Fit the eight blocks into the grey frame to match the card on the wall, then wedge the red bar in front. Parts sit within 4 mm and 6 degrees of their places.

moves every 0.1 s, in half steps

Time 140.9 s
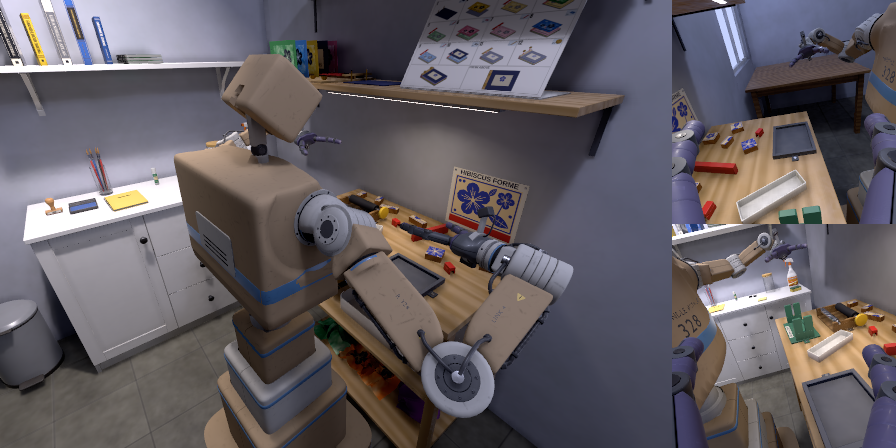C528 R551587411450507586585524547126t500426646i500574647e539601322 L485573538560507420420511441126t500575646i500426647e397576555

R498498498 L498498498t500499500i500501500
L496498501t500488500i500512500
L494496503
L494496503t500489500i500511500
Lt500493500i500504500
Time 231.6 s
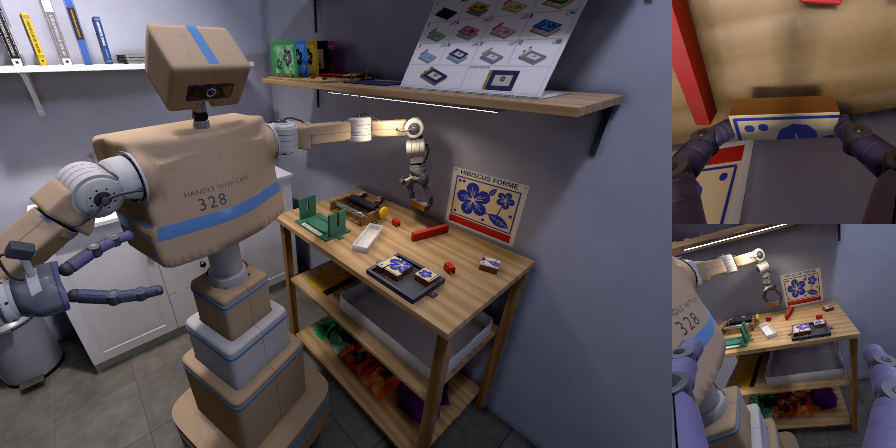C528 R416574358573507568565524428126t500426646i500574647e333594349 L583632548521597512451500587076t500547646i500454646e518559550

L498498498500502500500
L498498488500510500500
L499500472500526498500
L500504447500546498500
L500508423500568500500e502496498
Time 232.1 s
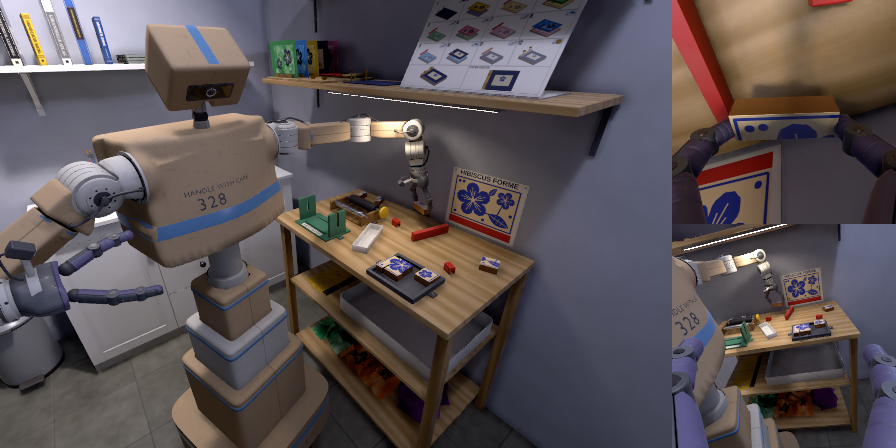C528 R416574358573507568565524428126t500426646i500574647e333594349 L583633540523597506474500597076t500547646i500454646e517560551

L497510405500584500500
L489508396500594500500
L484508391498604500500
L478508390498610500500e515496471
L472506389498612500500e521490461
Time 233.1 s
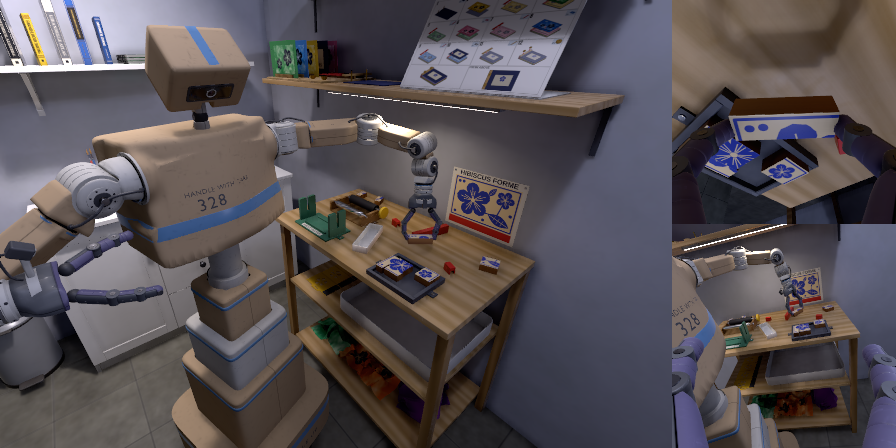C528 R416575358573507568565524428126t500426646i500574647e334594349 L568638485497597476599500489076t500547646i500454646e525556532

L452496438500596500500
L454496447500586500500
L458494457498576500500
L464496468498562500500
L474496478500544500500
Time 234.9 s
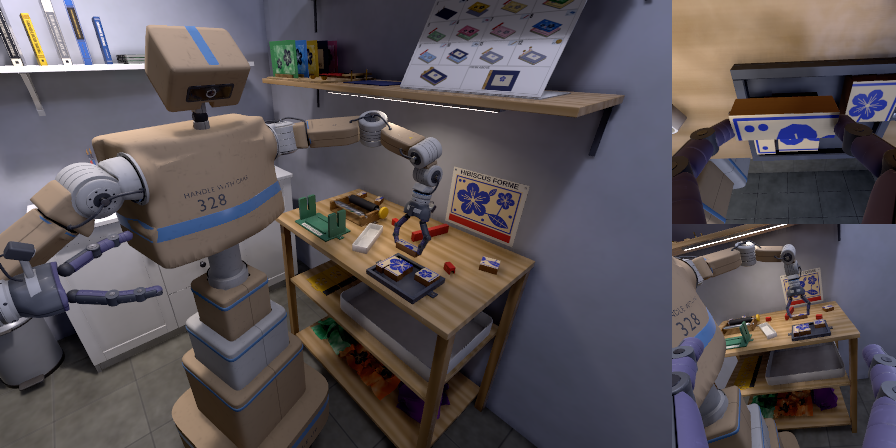C528 R415575357573507568565524428126t500426646i500574647e333594349 L556637472481597485563500422076t500547646i500454646e527552514

L496520499
L494522499
L494518499
hold
hold
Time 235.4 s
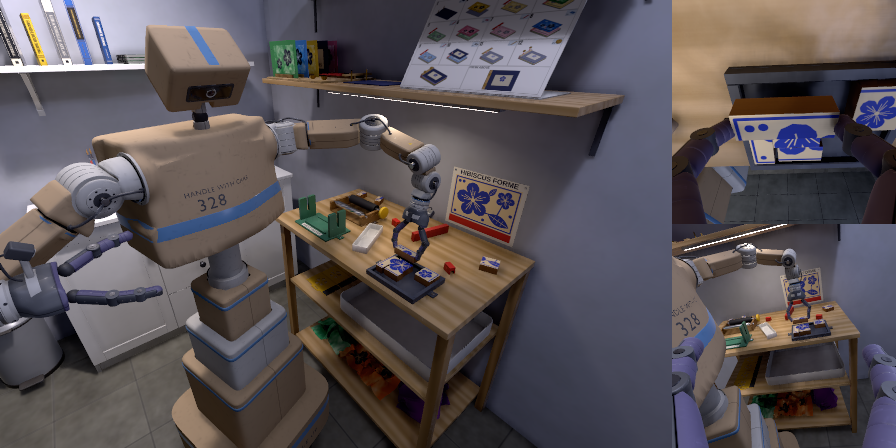C528 R415575357573507568565524428126t500426646i500574647e333594349 L555642472481597485563500422076t500547646i500454646e527555514

L498498502
hold
hold
L502500502
L504504501
L502508502
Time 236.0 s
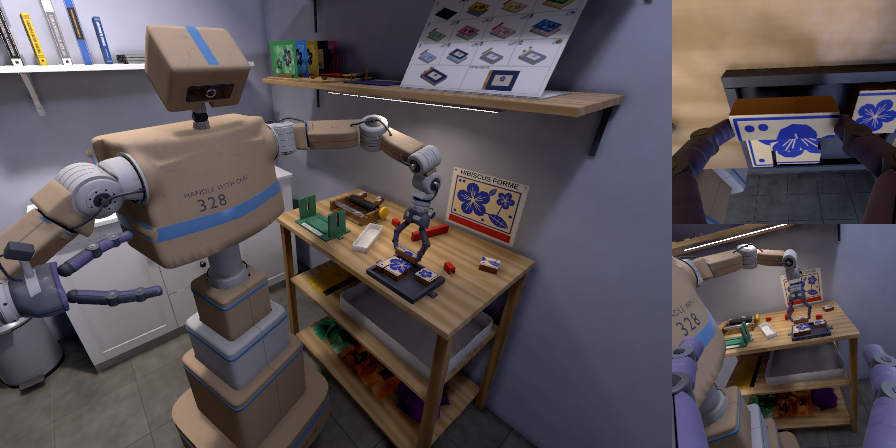C528 R415575357573507568565524428126t500426646i500574647e333594349 L556643472481597485563500422076t500547646i500454646e527555513

L500510502
L500508502
L498508502
L494508501
L494508499
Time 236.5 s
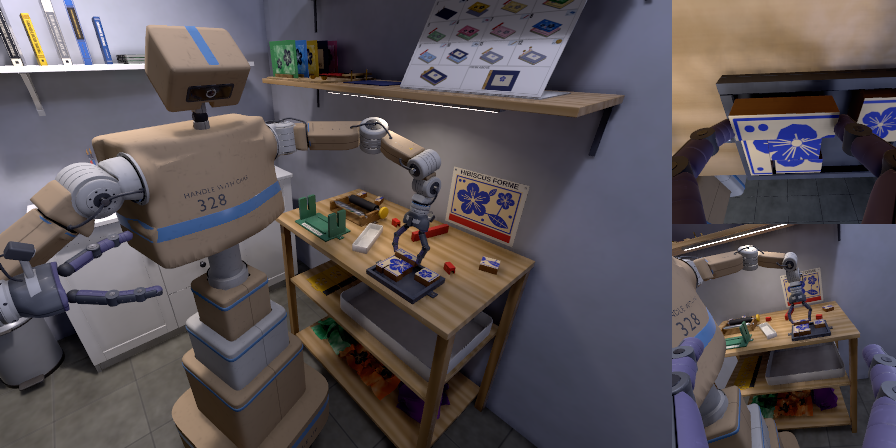C528 R415575357573507568565524428126t500426646i500574647e333594349 L555646471481597485563500422076t500547646i500454646e527557512

L494508499
L496508501
L498508502
L499508504
L495508507
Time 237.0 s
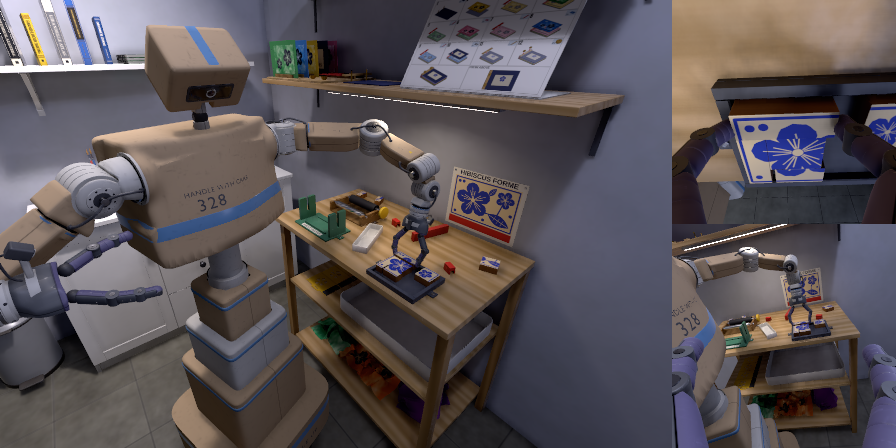C528 R415575357573507568565524428126t500426646i500574647e333594349 L555649471481597485563500422076t500547646i500454646e527559512

L495508507
L497508505
L498506502
hold
L498498502
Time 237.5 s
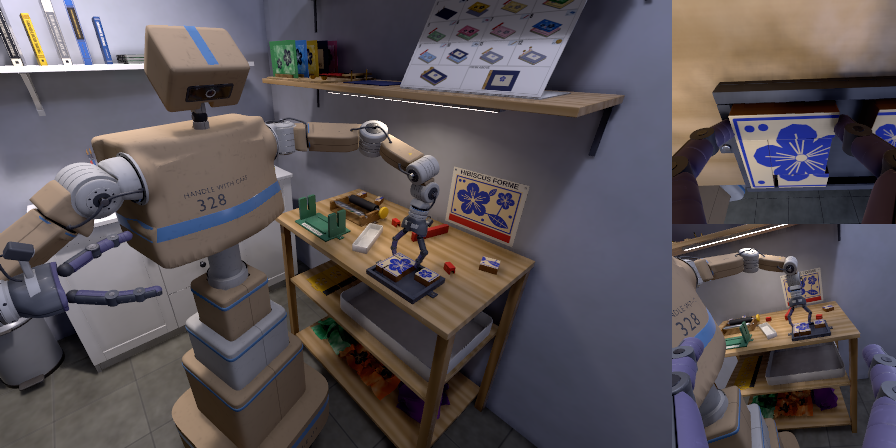C528 R415575357573507568565525428126t500426646i500574647e333594349 L555650472481597485563501422076t500547646i500454646e527560512

hold
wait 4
Lt500463492i500552483
Lt500482498i500527496
Lt500501500i500500501
Lt500502500i500498500
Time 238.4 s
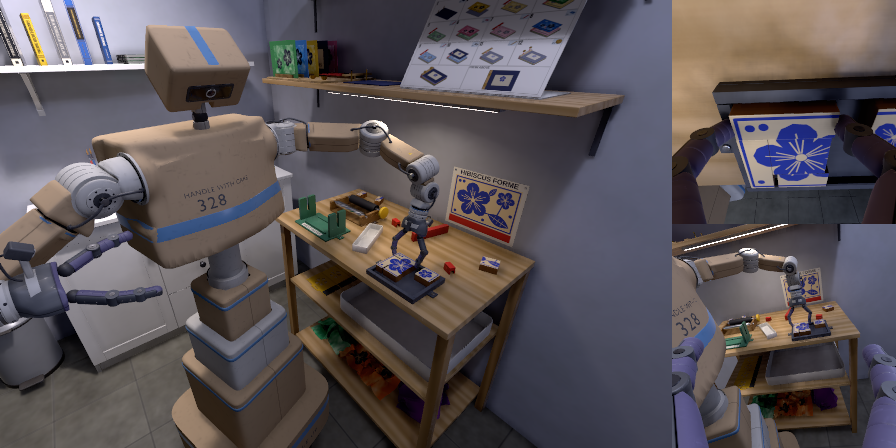C528 R415575357573507568565524428126t500426646i500574647e333594349 L555650472481597485563500422078t500548646i500454647e527560512

L498498502t500504500i500496500
Lt500510500i500489500
Lt500511500i500488500
Lt500506500i500488499
Li500495499
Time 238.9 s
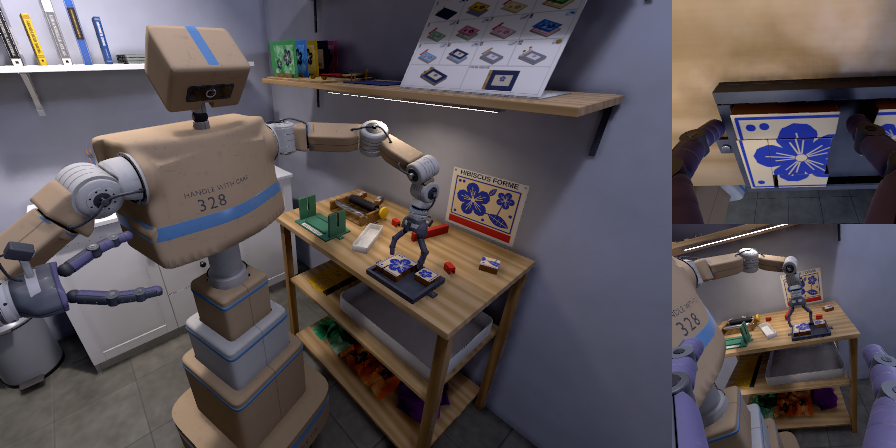C528 R415575357573507568565524428126t500426646i500574647e333594349 L555650472481597485563500422102t500560646i500442647e527560512

Lt500498500i500501500
hold
hold
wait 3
L489498494
L474498482
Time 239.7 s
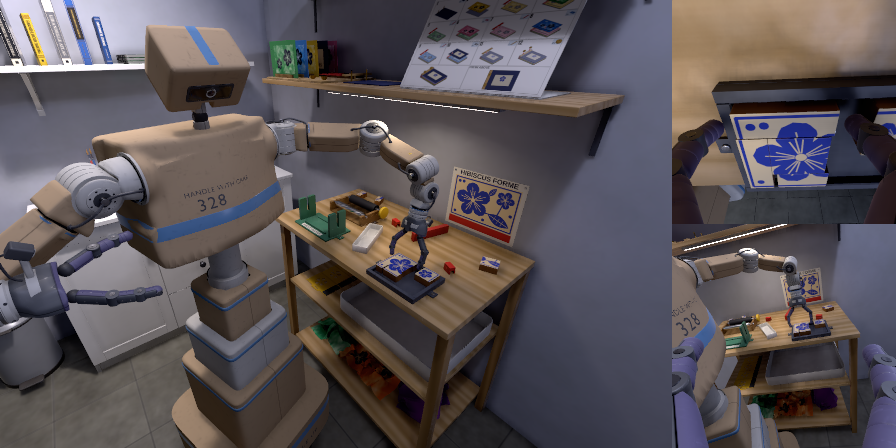C528 R415575357573507568565524428126t500426646i500574647e333594349 L554650471481597485563500422099t500558646i500442647e527560513

L462498472
L453496466
L450496462
L448498461
L456498469
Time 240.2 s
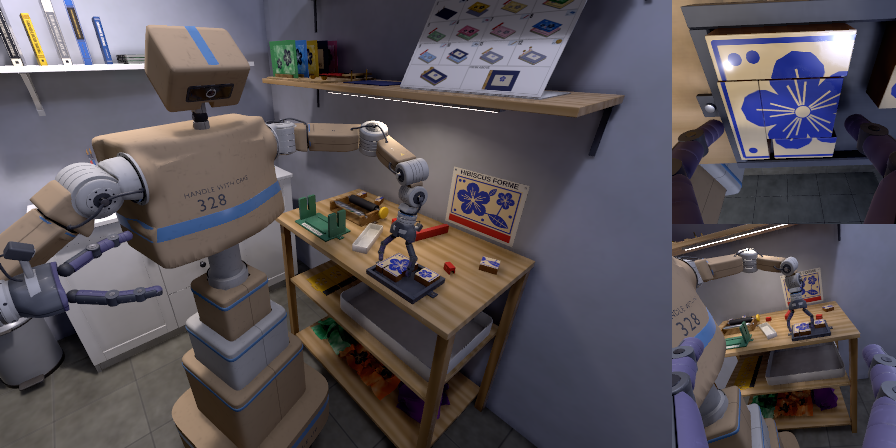C528 R415575357573507568565524428126t500426646i500574647e333594349 L543650462481597485563500422099t500558646i500442647e527560514

L467498484
L477498496
L483498509
L490498512
hold
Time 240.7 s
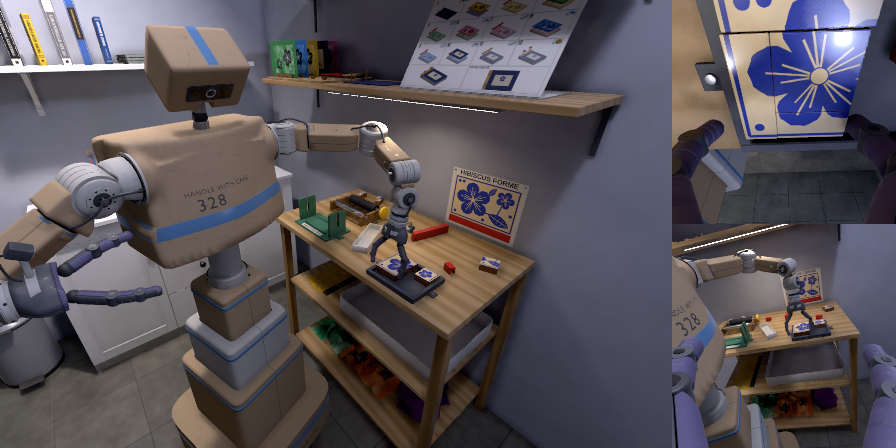C528 R415575357573507568565524428126t500426646i500574647e333594349 L537650461481597485563500422100t500558646i500442647e527561516

L500496500
L504494497
L504484497
L504472497
L502474498
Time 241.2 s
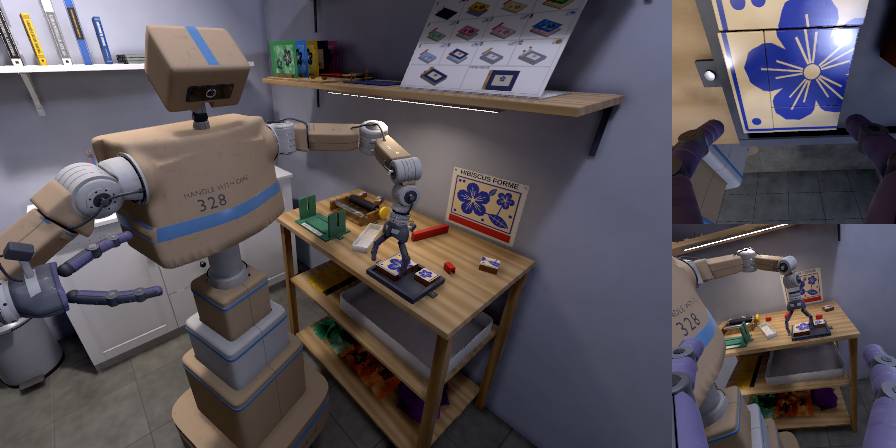C528 R415575357573507568565524428126t500426646i500574647e333594349 L538647460481597485563500422100t500558646i500442647e527559515

hold
L498496502
hold
Li500501500
L499482508500496500500t500489500i500512500
L499456516500488500500
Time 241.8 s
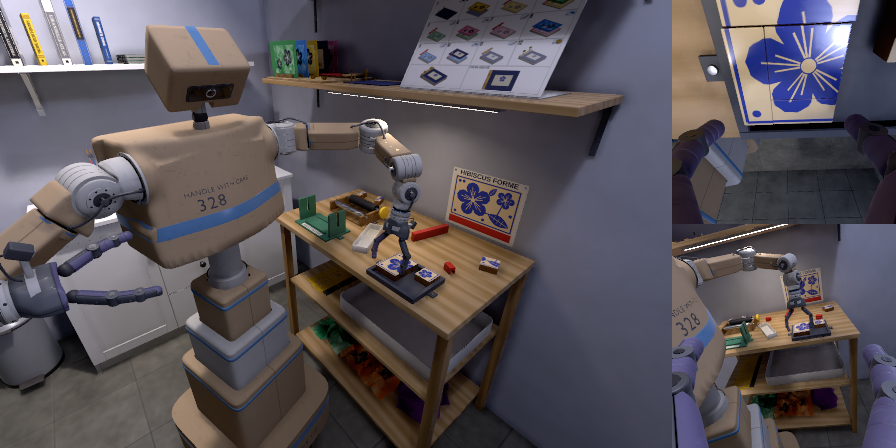C528 R415575357573507568565525428126t500426646i500574647e333594349 L538644460481597485564500423095t500556646i500444647e527558516

L499444539500478500500t500490500i500512500
L503448571500468500500t500494500i500505500e491470583
L503462593498464500500i500503500e480474599
L502476601498462502500t500502501i500508500
L503486603500462502500t500489500i500527496
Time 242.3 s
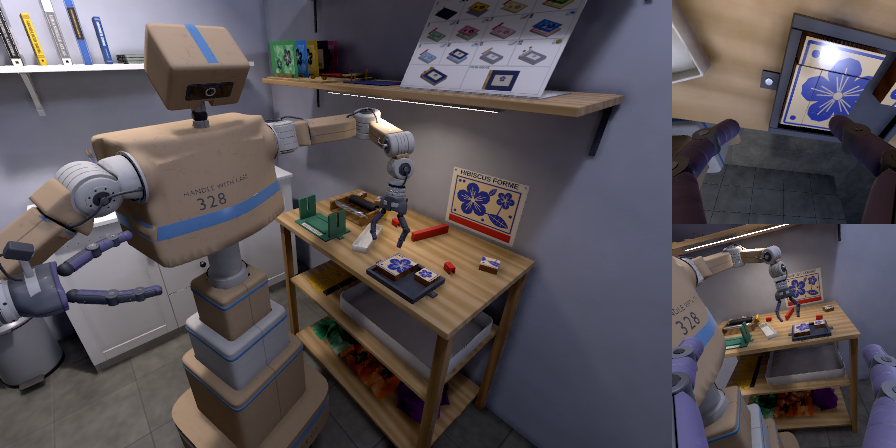C528 R415574357573507568565524428126t500426646i500574647e333593349 L539634475486597480581499441073t500545646i500455647e523552538

L503492605502462502500t500502500i500502500
L503496603502462500500t500499499i500494500
L503498603500462500500
L503498603500462500500
L503498603500462500500
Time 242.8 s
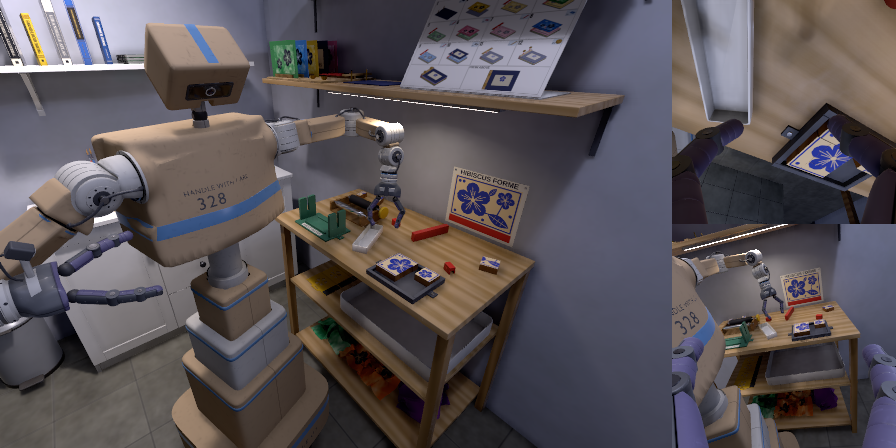C528 R415575358573507568565524428126t500426646i500574647e333593349 L540633502494597476596500473069t500544646i500459647e510556561

L502498601500464500500
L503498603502464502500i500499500
L504498601502464502500
L503498603502462500500
L502498601500462500500
